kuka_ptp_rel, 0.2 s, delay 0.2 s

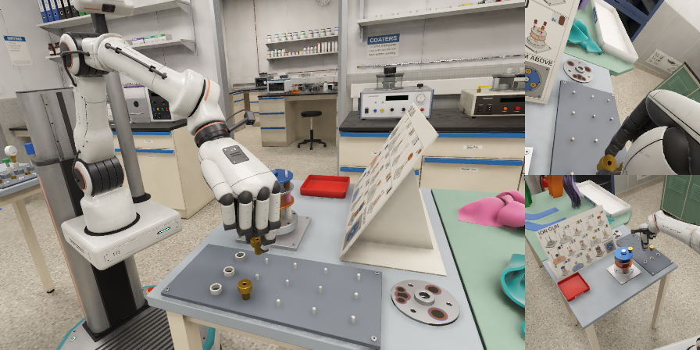R joints -3 12 99 -25 39 14, 706 24 78, 0 0 -100, 98 -19 0, 8, tips 22 45 176, 22 84 178, 10 63 90, -14 60 80, -31 59 72. Torso joints 378. Base. Camera 1050 -327 373, -64 70 -33, 75 65 -7

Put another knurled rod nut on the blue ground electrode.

PTP_REL {A1 -4.98, A2 -0.57, A3 -3.60, A4 -7.75, A5 9.71, A6 7.63}
GRIP(0.0)
